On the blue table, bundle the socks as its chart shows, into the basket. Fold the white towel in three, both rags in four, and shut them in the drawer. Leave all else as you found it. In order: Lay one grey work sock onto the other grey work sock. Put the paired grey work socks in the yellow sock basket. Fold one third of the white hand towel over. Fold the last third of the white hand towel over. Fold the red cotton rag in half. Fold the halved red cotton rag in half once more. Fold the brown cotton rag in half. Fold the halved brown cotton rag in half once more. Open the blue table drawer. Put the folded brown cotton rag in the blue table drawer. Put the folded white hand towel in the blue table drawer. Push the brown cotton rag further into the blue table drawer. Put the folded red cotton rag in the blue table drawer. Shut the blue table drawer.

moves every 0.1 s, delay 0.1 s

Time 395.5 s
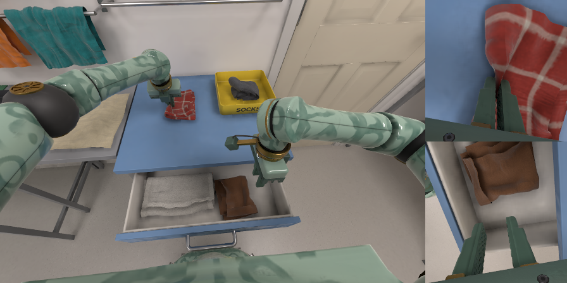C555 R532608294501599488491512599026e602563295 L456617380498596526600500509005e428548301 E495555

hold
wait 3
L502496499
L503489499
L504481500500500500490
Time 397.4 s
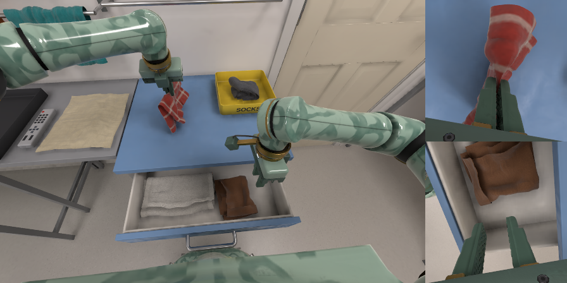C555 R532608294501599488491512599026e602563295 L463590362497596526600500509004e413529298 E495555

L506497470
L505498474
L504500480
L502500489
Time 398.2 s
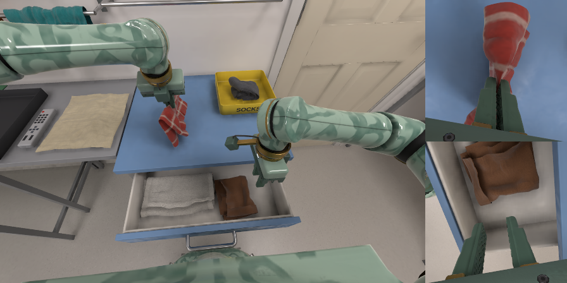C555 R532608294501599488491512599026e602563295 L466589348497597526600500509004e407525295 E495555

hold
hold
hold
hold
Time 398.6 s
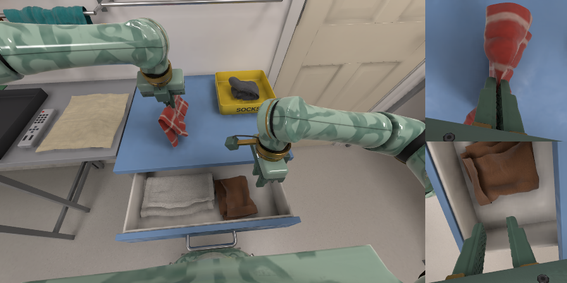C555 R532608294501599488491512599026e602563295 L466589348497597526600500509004e407525296 E495555

hold
hold
hold
hold
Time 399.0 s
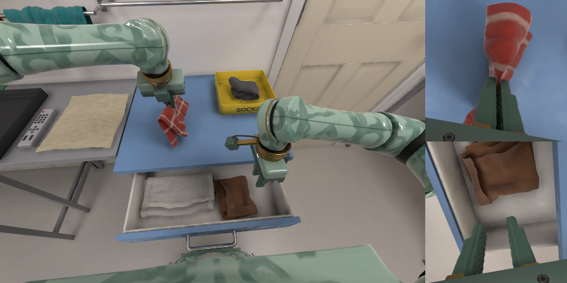C555 R532608294501599488491512599026e602563295 L466589348497597526600500509004e407525296 E495555

hold
hold
B499500500
B490500501
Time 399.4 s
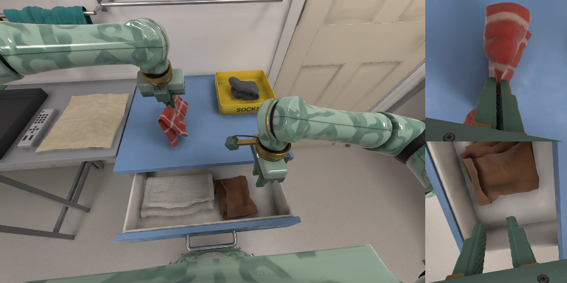C555 R532608294501599488491512599026e602563295 L466589348497597526600500509004e407525295 E495555

B474499501
B459498502
B452497503
L501498497501500500500 B453497503
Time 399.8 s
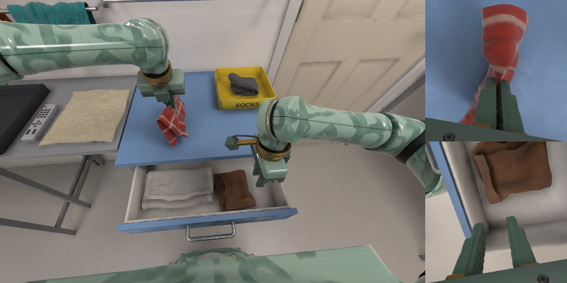C555 R532608294502599488491512599026e602563295 L466589347497597525600500509004e407525295 E495555

B463498502
B479499501
hold
hold
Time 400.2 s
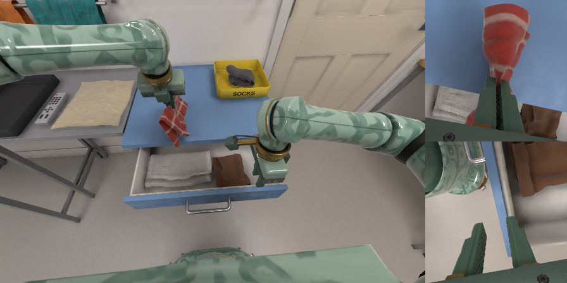C555 R532608294501599488491512599026e602564296 L466589348497596526600500509004e407526297 E495555

hold
hold
hold
hold
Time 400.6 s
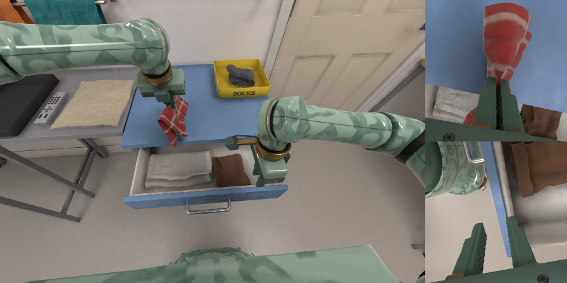C555 R532608294501599488491512599026e602563295 L466589348497597526600500509004e407525296 E495555

hold
hold
hold
hold
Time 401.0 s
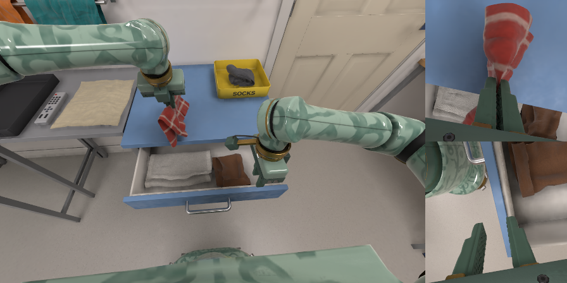C555 R532608294501599488491512599026e602563295 L466589348497597526600500509004e407525295 E495555

L502499494
L504500487
L507501480
L509503475
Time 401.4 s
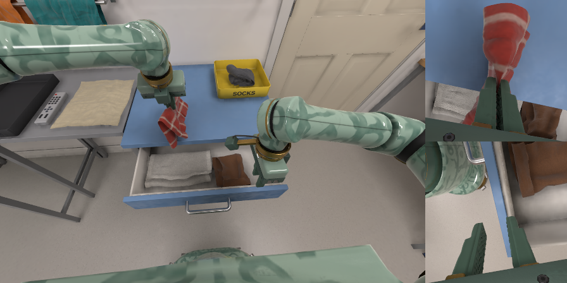C555 R532608294501599488491512599026e602563295 L467589345497596526600500509004e407525295 E495555

L510504473
L509506472499501500500
L509507473
L509509475500501499500
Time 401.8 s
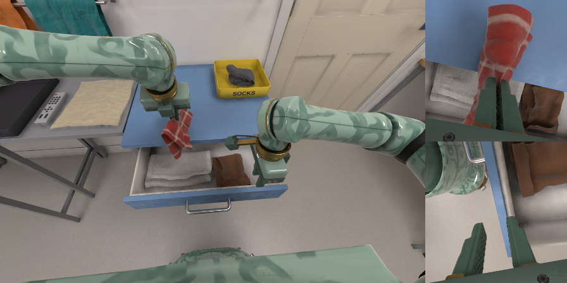C555 R532608294501599488491512599026e602563295 L471591335497597526600500509004e406524295 E495555

L510511477500500497500
L510514478500500495500
L509518479500500494500
L508522480500500494500
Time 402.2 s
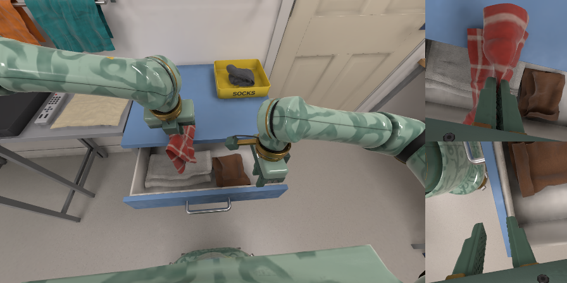C555 R532608294501599488491512599026e602563295 L475596325501596526600497508004e406525295 E495555

L507523483500500495500
L507523486500500495500
L506519489500500496500
L503515492501500497500
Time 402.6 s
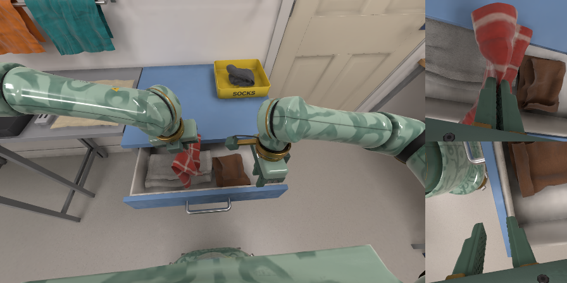C555 R532608294501599488491512599026e602563295 L478605318508596526599489508004e404533295 E495555

L502508495
L501502498500500499500
hold
hold
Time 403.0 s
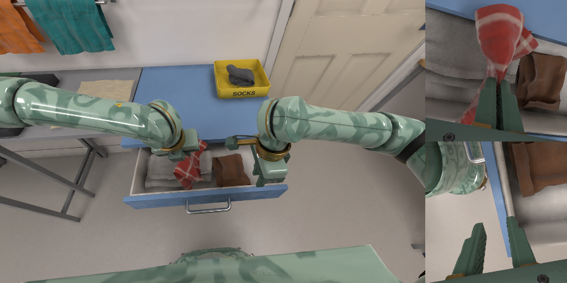C555 R532608294501599488491512599026e602563295 L479609315511596527599486508004e404537295 E495555

hold
hold
hold
hold
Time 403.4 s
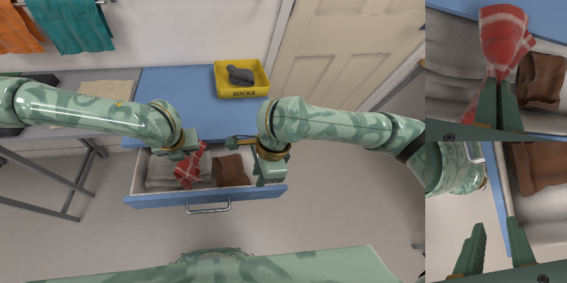C555 R532608294501599488491512599026e602563295 L479609315511596527599486508004e404537295 E495555

hold
hold
hold
hold
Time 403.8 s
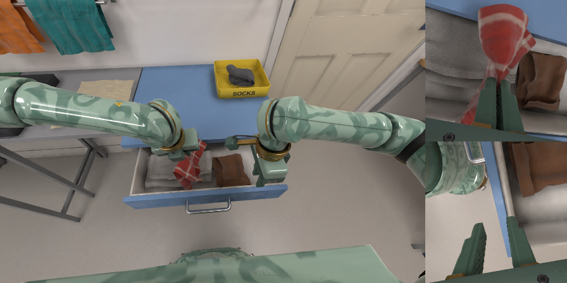C555 R532608294501599488491512599026e602563295 L479609315511596527599486508004e404537295 E495555

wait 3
L503504499500500498500
L506508498501500497500
L509513497501500496500
L510516496501500495500
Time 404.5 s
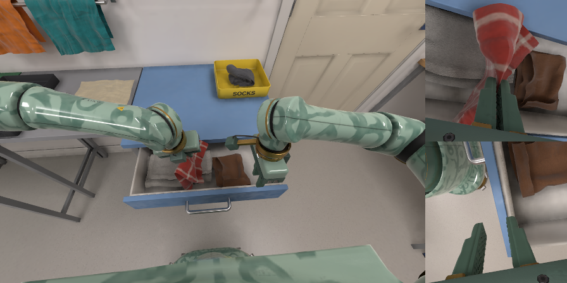C555 R532608294501599488491512599026e602563295 L481612315514595527598484508004e404539294 E495555

L507519497500500494500
L503520498500500494500
L498521499
L493521500
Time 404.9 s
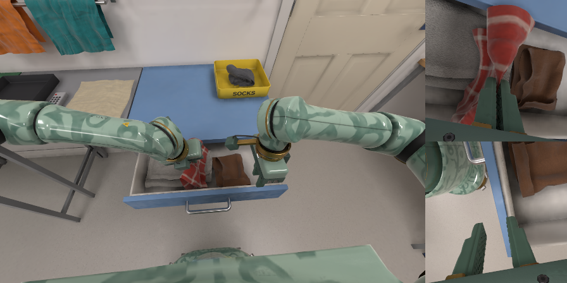C555 R532608294501599488491512599026e602563295 L483620314521594527597476508003e403547293 E495555

L490521500
L487519500
L485517501
L483515502
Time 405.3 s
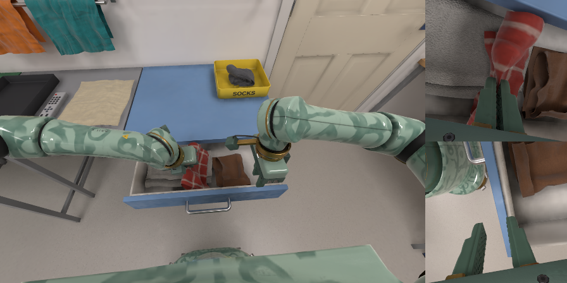C555 R532608294501599488491512599026e602563295 L478629314521594527597476508003e399554289 E495555

L481513502
L480513502
L479513502500500501500
L478513502500500503500
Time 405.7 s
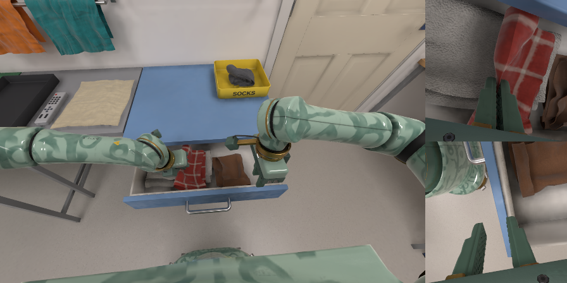C555 R532608294501599488491512599026e602563295 L471634315521594527597476508003e395555286 E495555

L478513502500500505500
L478513502500500506500
L480513501500500507500e500499500
L483512500500500508500
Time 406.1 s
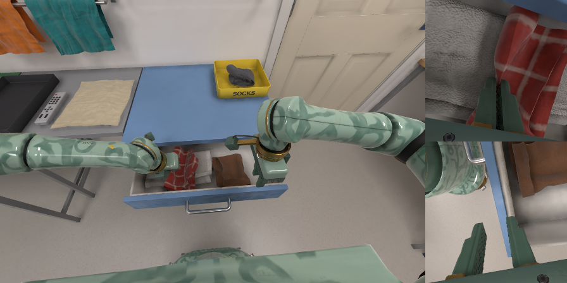C555 R532608294501599488491512599026e602563295 L462640316514595527598483508004e392556283 E495555

L487510500499500509500
L490508500499500510500
L493506500499499509500
L496506499499499507500
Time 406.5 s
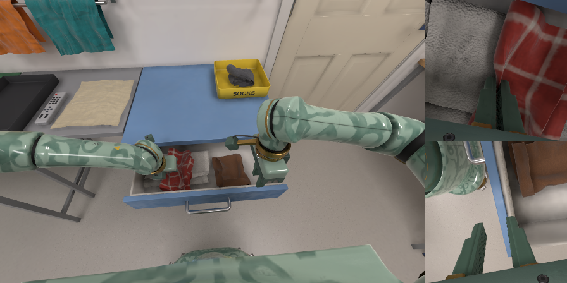C555 R532608294501599488491512599026e602563295 L457644317501596526600497508004e395556286 E495555

L497505499
hold
hold
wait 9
L499503499499500501511
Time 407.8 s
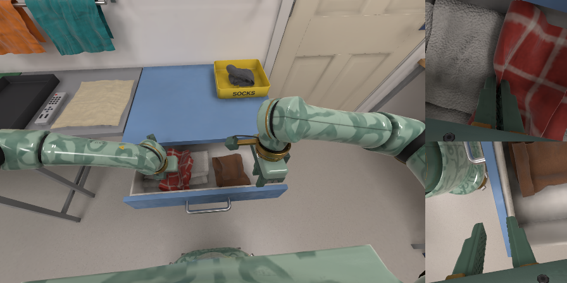C555 R532608294501599488491512599026e602563295 L456644317498596526600499508004e396556286 E495555

L501503499499500501521
L503502499
L504500499500500500510
L504500499
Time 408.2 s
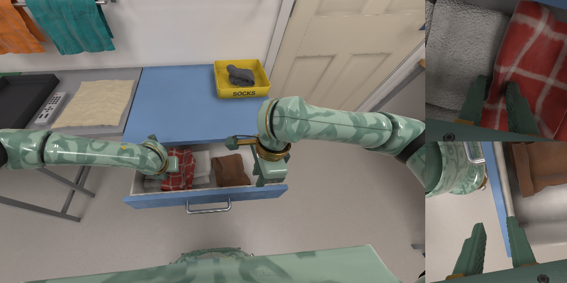C555 R532608294501599488491512599026e602563295 L457645316498597525600500508034e397557287 E495555

L504500500500500500510
L504499500
L504499500500500500510
L504499500
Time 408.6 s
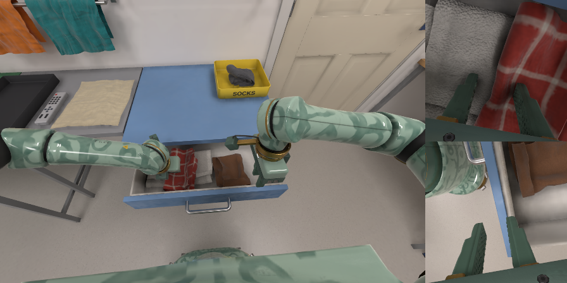C555 R532608294501599488491512599026e602563295 L458645317498597526600500508054e398557287 E495555

L504500500
hold
hold
hold
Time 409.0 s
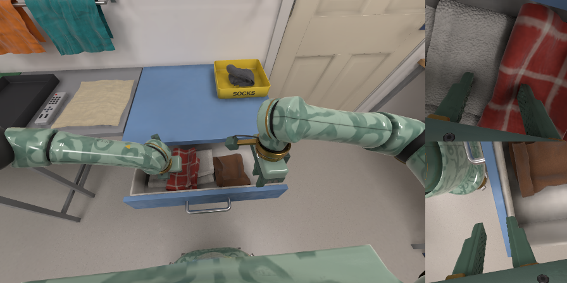C555 R532608294501599488491512599026e602563295 L459645317498597526600500508054e399557288 E495555

L500494499
L500487499
L499481499
L499476499
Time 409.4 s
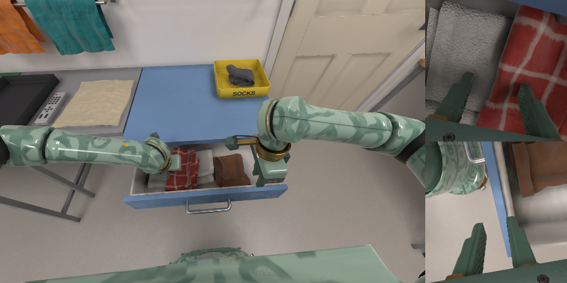C555 R532608294501599488491512599026e602563295 L459641316498597526600500508054e398556288 E495555

L498474498
L497473497499500500500
L494475495497500500500
L491476494496500499500e489479496
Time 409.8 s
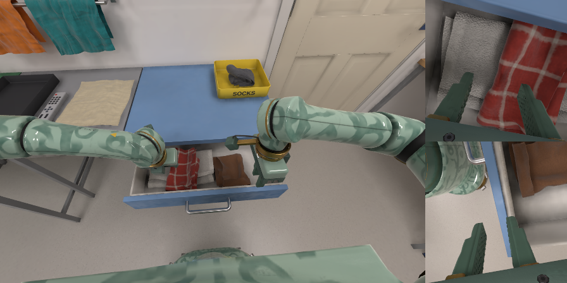C555 R532608294501599488491512599026e602563295 L458630315498597525600500508054e395549288 E495555

L485477493495500499500
L482478492495500500500
L479481492495500500500
L479483492496500500500
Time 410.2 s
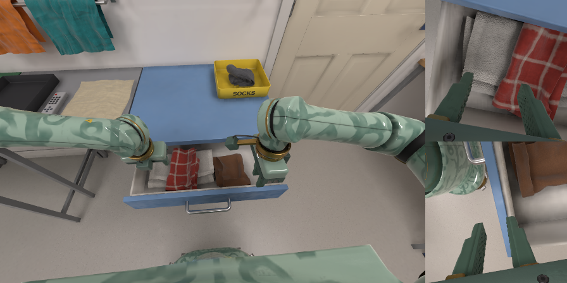C555 R532608294501599488491512599026e602563295 L452621312499598518600500508054e389541284 E495555

L482487493497500500500
L486491495498500500500
L492496497498500500500
L497498499
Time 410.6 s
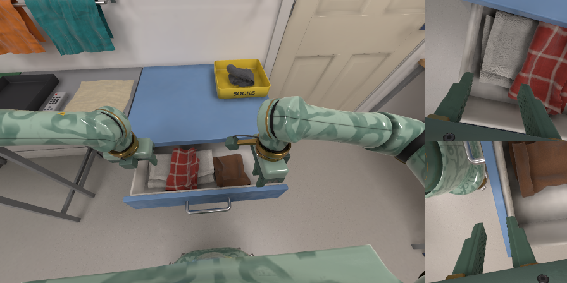C555 R532608294501599488491512599026e602563295 L445616310499599514600500508054e382537278 E495555

hold
hold
R494500503500500502500
R487502507501500504500
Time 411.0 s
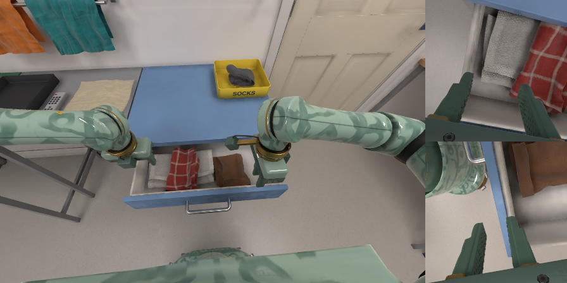C555 R531608294501599488491512599026e602563295 L444616310499599514600500508054e382537278 E495555

R480505512501500507500
R476506515502501509500
R472508517502501511500
R470510517502501512500
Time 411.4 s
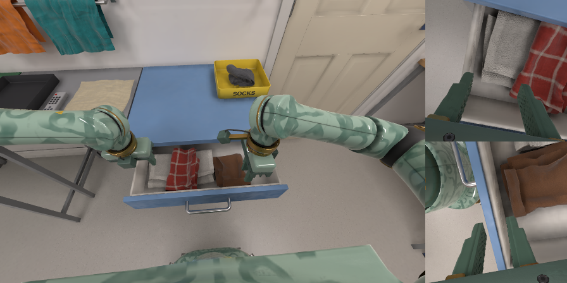C555 R523610300491599490491510599026e599568295 L444616310499599514600500508054e382537278 E495555

R470511517502501512500
R470512516503501512500e484527489
R470513515503501512500e484528487
R471515514502501513500e485527486
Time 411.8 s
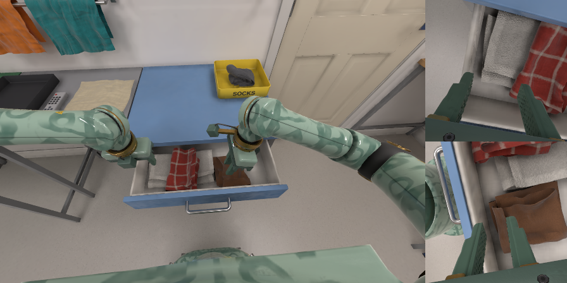C555 R510615306475596492490506599026e592578292 L444616310499599514600500508054e382537278 E495555

R472517514501501513500e486526484
R473518514502501513500
R474518512502501512500
R477518510502501511500
